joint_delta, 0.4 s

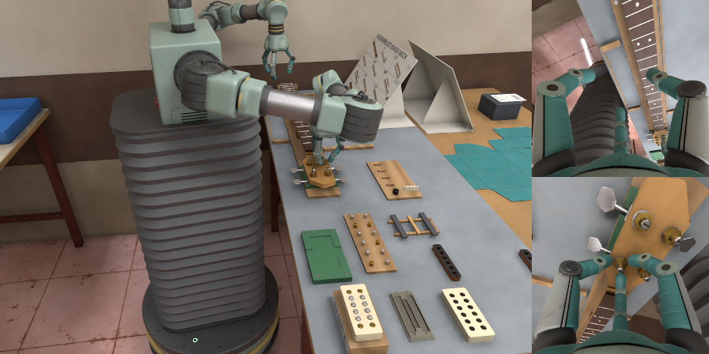R joints 81 32 -94 120 -134 104 71, 403 -105 59, 0 0 -100, -97 26 0, 27, tips 0 -22 146, 18 10 146, -19 11 147. L joints 84 73 -72 122 -130 125 7, 381 372 188, 1 0 -100, 100 4 1, 81, tips 0 49 147, 42 -24 146, -42 -25 147. Torso joints 371. Base. Camera -21 -1134 709, 19 82 -55, 97 -24 -2

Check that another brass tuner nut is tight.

R494498495495495494496499t500501500i499500500m501499500 L500500500500500500500501t500500500i500500500m500500500 B500500500
